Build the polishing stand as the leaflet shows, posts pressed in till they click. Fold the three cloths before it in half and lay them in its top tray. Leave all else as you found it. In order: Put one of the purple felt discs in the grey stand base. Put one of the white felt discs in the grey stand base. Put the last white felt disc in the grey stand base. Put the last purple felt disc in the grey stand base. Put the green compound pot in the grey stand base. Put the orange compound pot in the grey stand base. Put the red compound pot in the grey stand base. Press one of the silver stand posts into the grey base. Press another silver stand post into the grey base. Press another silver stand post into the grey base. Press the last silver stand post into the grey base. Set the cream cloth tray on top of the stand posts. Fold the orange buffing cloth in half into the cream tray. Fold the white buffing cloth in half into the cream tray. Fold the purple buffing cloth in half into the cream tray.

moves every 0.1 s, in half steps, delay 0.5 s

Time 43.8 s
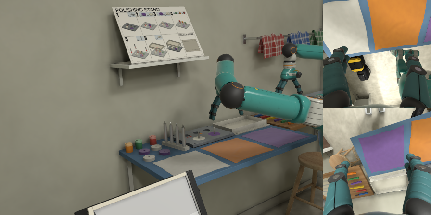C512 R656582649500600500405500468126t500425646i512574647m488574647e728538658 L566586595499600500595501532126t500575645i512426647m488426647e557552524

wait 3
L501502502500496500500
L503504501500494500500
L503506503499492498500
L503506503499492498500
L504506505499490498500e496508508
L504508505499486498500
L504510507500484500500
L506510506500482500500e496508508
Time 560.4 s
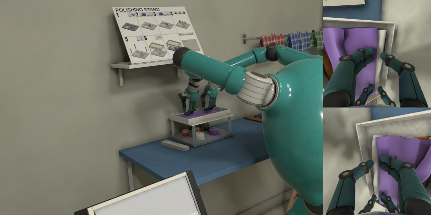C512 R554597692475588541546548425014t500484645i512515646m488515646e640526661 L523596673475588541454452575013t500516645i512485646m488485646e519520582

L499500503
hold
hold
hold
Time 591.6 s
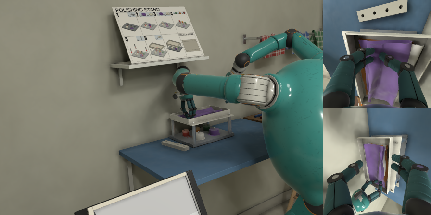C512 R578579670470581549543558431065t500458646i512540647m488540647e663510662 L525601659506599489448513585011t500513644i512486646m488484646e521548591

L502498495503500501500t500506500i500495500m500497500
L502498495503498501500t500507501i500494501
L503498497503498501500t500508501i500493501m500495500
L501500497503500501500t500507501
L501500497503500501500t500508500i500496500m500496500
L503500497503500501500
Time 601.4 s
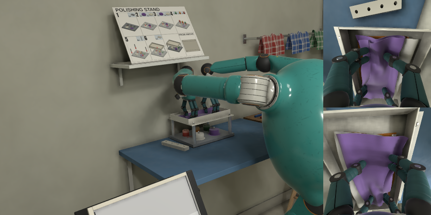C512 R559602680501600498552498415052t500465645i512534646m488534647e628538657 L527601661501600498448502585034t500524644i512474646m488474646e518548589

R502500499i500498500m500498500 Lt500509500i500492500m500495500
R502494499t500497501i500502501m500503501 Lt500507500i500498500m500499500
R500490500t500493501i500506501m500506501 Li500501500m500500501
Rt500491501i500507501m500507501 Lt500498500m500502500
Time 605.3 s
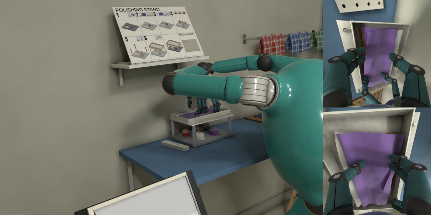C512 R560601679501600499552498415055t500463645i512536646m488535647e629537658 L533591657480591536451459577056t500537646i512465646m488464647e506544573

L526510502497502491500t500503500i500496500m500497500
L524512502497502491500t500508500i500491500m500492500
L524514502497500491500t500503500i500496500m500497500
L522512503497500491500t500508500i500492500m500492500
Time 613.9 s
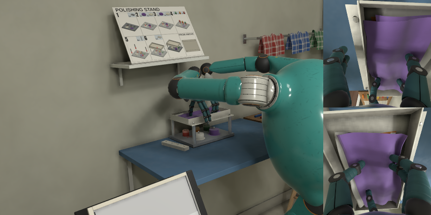C512 R558602682502600499552498415055t500463645i512536646m488535647e627539656 L539601657506599508448496585126t500575645i512426646m488426646e512551582

R502490499504500505500 L500492500503498501500
R503486497509500508500 L501488497506498504500
R504484494513500508500 L502488495508498506500
R508482493516500509500 L499486492511498507500
R509480490519500513500 L501486489513498508500
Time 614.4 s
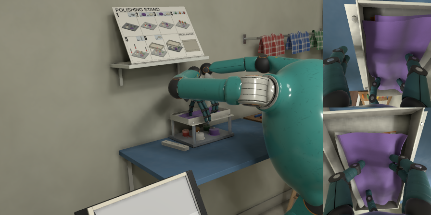C512 R558602682501600499552498415055t500463645i512536646m488535647e626539656 L539601657506599509448496585126t500575645i512426646m488426646e512550582

R509480490519500513500 L502486489514498510500
R509480490519500513500t500499500m500501500e535464509 L502486487515500512500
R510478492519500513500e532464506 L499484485515500514500
R511476494519500513500t500498500i500502500m500502500e534468505 L499482484517498513500
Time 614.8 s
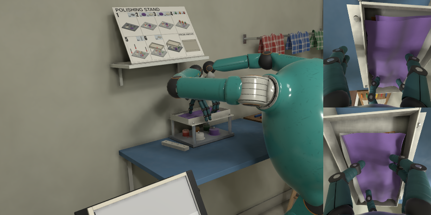C512 R559599681496600506552508415055t500463645i512536646m488535647e632535659 L539599656503599514447490584126t500575645i512426646m488426646e511549580

R513478495517500511500e529474505 L498480482515498514500
R515478495517500511500t500497500i500503500m500503500e528472503 L497478478516498516500
R516478492517500511500 L497476478516498516500
R520480489516500509500t500496500i500504500m500504500 L495478480513500514500
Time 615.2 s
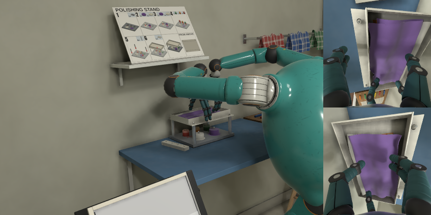C512 R561593679486596523550527418056t500463645i512536646m488536647e642526662 L539595653493596526448474581126t500575645i512426646m488426646e507547574

R525478485513500508500 L496478482510500511500
R530482481510500505500t500496500i500504500m500504500 L497484484510500509500
R531482479510500505500t500496500i500504500m500504500 L497484484510500509500e494484483
R530482477510500505500i500504500m500504500 L497486484510500509500
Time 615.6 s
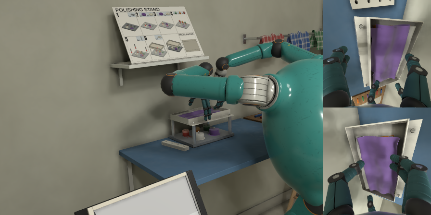C512 R563589679478592534548540422060t500461645i512538646m488538647e647521663 L538591650484592536450461577126t500575645i512426646m488426646e505545570

R530482475510500505500t500496500i500505500m500505500 L498486482507500508500
R528484476508500506500 L499486479507500508500
R528484476508500504500t500494500i500506500m500506500 L500480477506498506500
R530484475506500504500t500496500i500503500m500503500 L501478472506500504500
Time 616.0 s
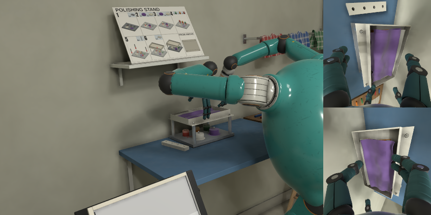C512 R568585675473586542545550426068t500457645i512541646m488541647e654516663 L537587646476587544454450573126t500575645i512426646m488426646e503543566

R528486476506500504500t500493500i500506500m500506500 L503478472506500504500
R526486476505500502500t500497500i500503500m500503500 L504478473506500504500
R523488482504500501500t500495500i500506500m500506500 L505482477505500502500
R516492486503500501500t500498500i500503500m500502500 L502486482503500501500
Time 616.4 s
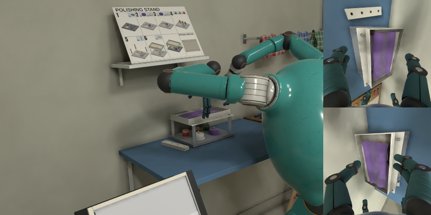C512 R575581670469582549543557430076t500453645i512546646m488546647e660512663 L537583642470582549457443570126t500575645i512426646m488426646e502540562

R511494490503502501500t500496500i500504500m500504500 L502492489
R508496493e502490495 L502494493501500502500
Re501492496
L499498498
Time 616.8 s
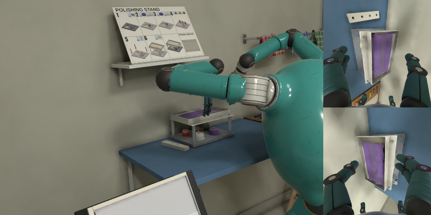C512 R580577665467579552542561433087t500447645i512551647m488551647e664510662 L537578636468579553459438567126t500575645i512426646m488426646e500538558

hold
hold
R505500496t500499500i500501500m500501500 L501502496499500498500
R510500492497498499500t500497500i500503500m500503500 L502502489497500497500
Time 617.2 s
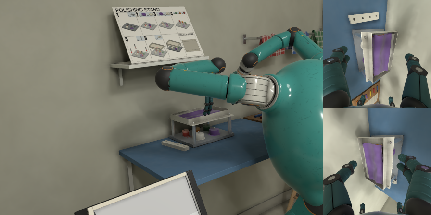C512 R583576663467578554541563434095t500443645i512555647m488555647e666508662 L538577634467578554460437566126t500575645i512426646m488426646e500536556

R516500486495498498500 L504502480494500496500
R523502482492500496500t500497500i500503500m500503500 L506502473492500496500
R531504479491502492500t500496500i500505500m500505500 L507502466492500494500
R536504475489500493500t500497500i500504500m500503500 L509502459489500493500
R537504473489500493500t500494500i500506500m500506500 L510504456489500493500e499486479
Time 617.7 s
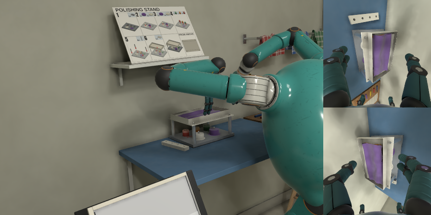C512 R583576662467578553541563433097t500443645i512556647m488556647e667507662 L538577633468578553459438567126t500575645i512426646m488426646e500536555

R539504472489500493500t500497500i500503500m500503500 L510504456489500493500
R537504473489500491500t500494500i500506500m500507500 L509502459487500494500
R537504473489500491500t500498500i500503500m500503500 L509504459487500494500
R535504473489500493500t500494500i500506500m500506500 L510502461489500493500
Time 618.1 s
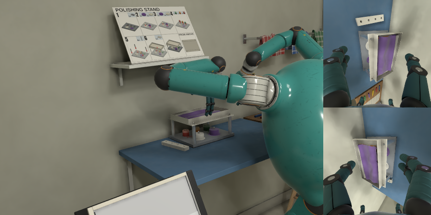C512 R588577659470582549543558431103t500439646i512559647m488560647e669507662 L539577628470581550457442569126t500575645i512426646m488426646e499535553

R534502476489500493500t500497500i500502500m500502500 L508502461489500493500
R529502480490500495500t500494500i500505500m500505500e520494495 L505502466490500495500
R524502483492500496500t500497500i500503500m500503500 L506502473492500494500
R515502489494500496500t500497500i500503500m500503500 L504502482
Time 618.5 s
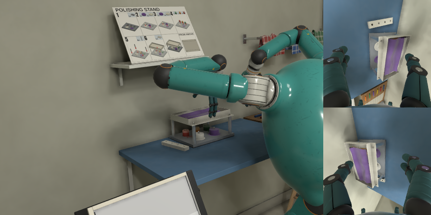C512 R596578652474587542546550426115t500434645i512565647m488565647e674506662 L541578618474587542455450574126t500575645i512426646m488426646e498533548

R508502493 L503502490497500497500
R505502496 L501502496
hold
L500500500
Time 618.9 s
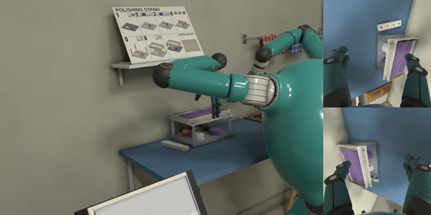C512 R603578647477591535548542423126t500428645i512571647m488571647e679505661 L543579610478591536453458577126t500575645i512426646m488426646e498532544

hold
hold
hold
hold
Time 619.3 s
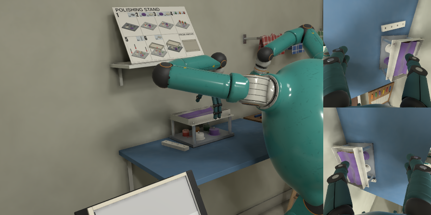C512 R606579645479592533549539422126t500425645i512574647m488574647e680505661 L544579607480592534452461578126t500575645i512426646m488426646e498531542

hold
hold
hold
hold
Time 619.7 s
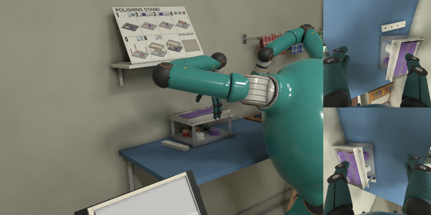C512 R606579645479592533549539422126t500425645i512574647m488574647e680505661 L544579607480592533452461578126t500575645i512426646m488426646e498531542

hold
hold
hold
hold
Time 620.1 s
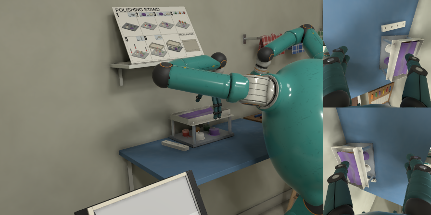C512 R606579645479592533549539422126t500425645i512574647m488574647e680505661 L544579607480592533452461578126t500575645i512426646m488426646e498531542

done
